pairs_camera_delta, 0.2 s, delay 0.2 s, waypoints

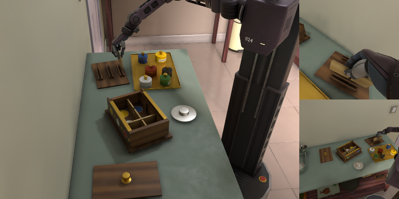R -153 -223 1565, 8 93 36, -96 17 -21, 1, tips 12 33 104, 20 46 105, 4 47 105, -8 29 54, -17 33 45. Base. Camera 914, 1 -78 -62

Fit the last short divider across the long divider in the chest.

position x=+9 y=-13 z=-47 rotation rx=+0.4 ry=+5.5 rz=+4.3 grip=-1 thumb thumb_x=+3 thumb_y=+21 thumb_z=-9 index index_x=-2 index_y=-10 index_z=-4 middle middle_x=+0 middle_y=-9 middle_z=-4 ring ring_x=+0 ring_y=+1 ring_z=-1 little little_x=+0 little_y=+0 little_z=+0 | base forward=+0 left=+0 turn_left=+0.0
